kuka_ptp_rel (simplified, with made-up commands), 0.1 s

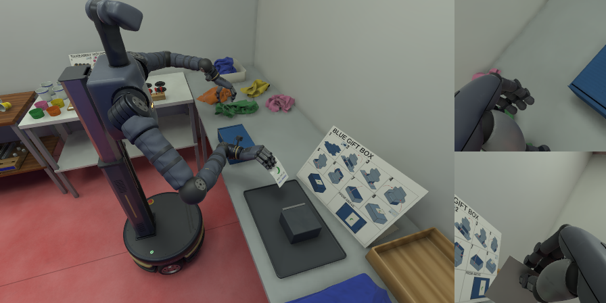R joints 37 44 -72 104 -47 -101 101, 573 -325 191, 67 -56 -48, 35 -34 87, 0, tips 15 41 123, 21 52 125, 3 50 125, -12 45 120, -27 49 109. L joints 61 61 -65 120 52 -68 44, 517 220 212, 0 0 -100, -97 25 1, 59, tips 15 -10 125, 21 -84 126, 4 -84 126, -12 -84 122, -27 -87 109. Torso joints 741. Base. Camera 216 -945 867, 19 73 -66, 96 -27 -2

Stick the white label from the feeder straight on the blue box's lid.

R: PTP_REL {A1 -0.26, A2 -0.66, A3 -1.81, A4 1.35, A5 -2.30, A6 1.11, A7 0.01}
L: PTP_REL {A1 -0.04, A2 0.02, A3 -0.01, A4 0.05, A5 -0.06, A6 0.03, A7 0.04}
L: GRIP(59.4)
